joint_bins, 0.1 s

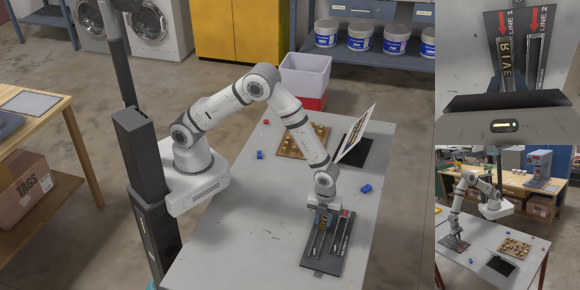R joints 67 44 105 0 31 85, 270 -486 46, 0 0 -100, 48 -88 0, 27. Torso joints 597. Base. Camera -589 -1168 1244, 44 66 -61, 79 -60 -9

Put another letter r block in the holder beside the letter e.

123 122 131 128 131 135 63 128 128 128 128
